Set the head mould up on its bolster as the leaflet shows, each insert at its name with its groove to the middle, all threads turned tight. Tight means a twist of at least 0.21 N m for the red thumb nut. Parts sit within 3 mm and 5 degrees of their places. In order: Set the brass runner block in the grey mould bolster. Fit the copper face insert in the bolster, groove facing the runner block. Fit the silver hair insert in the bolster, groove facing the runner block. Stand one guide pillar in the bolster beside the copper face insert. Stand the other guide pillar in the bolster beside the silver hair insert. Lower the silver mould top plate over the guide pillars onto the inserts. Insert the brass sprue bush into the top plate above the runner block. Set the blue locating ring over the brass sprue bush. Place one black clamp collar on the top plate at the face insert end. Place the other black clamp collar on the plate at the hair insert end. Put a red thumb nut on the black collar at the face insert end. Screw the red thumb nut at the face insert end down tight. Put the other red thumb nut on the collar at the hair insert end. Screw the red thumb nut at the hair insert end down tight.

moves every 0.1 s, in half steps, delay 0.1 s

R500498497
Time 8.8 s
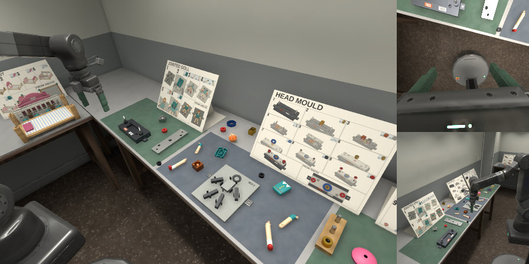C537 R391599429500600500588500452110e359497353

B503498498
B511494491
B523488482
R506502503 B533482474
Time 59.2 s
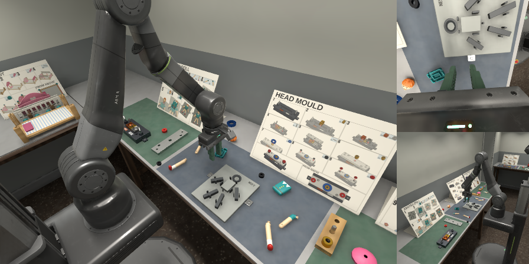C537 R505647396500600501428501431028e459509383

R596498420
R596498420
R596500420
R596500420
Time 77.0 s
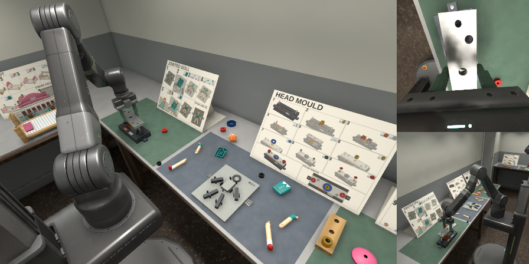C537 R396648483501600500576499565056e396522419

R492502502502494501500
hold
R501498498500500500500
R501498498
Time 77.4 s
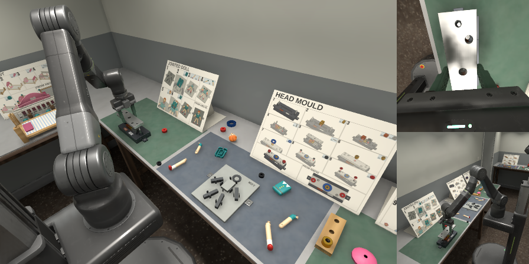C537 R394650483501600501573499569056e395523420

hold
hold
R501498498
R501502498
R501506498
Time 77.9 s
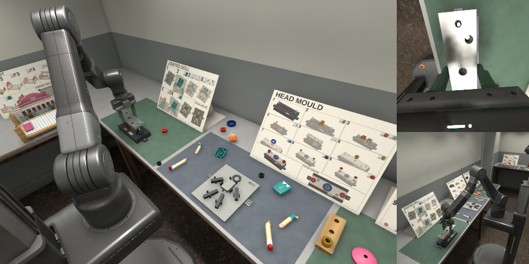C537 R394650484501600500573499569056e394523420

R502506496
R502506496
R501506498
R499506497
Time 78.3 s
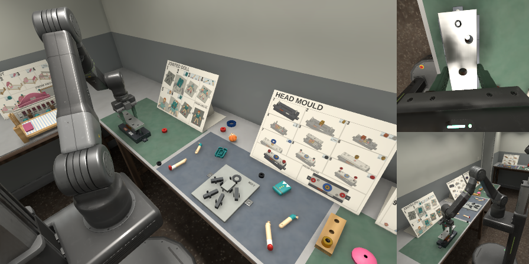C537 R394652484501600500573499569056e394524421

R499506497
R501506498
R501506498
R501506498
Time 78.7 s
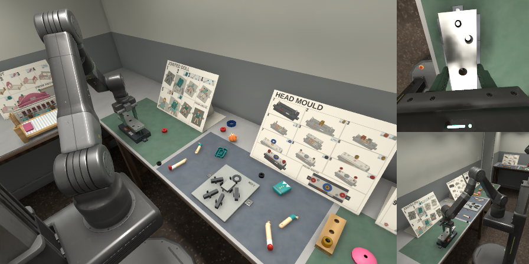C537 R394655484501600500573499569056e394526422

R499506497
R499506497
R501506498
R501506498
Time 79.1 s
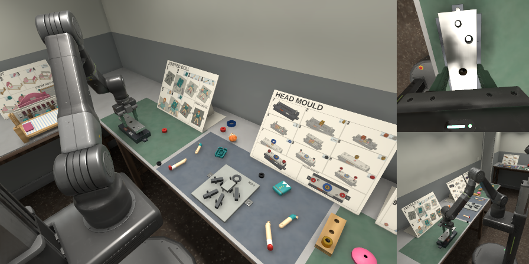C537 R394657484501600500573499569056e394527423

R501506498
R501506498
R501506498
R499506497
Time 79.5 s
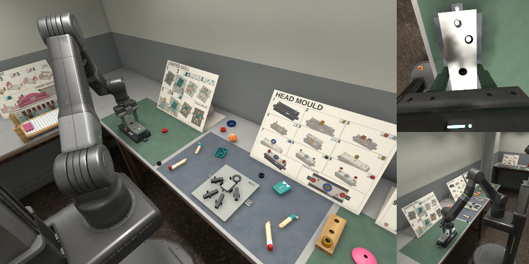C537 R394659484501600500573499569056e393528425

R499506497
R501504498
hold
hold
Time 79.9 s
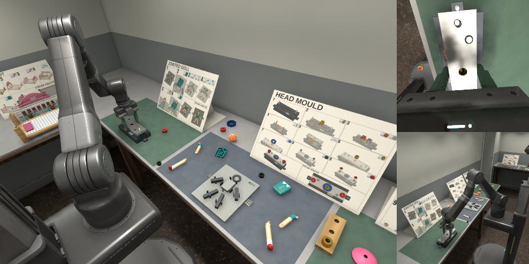C537 R394661484501600500573499569056e393529425

R501496498
hold
hold
hold
R499498497500500500512
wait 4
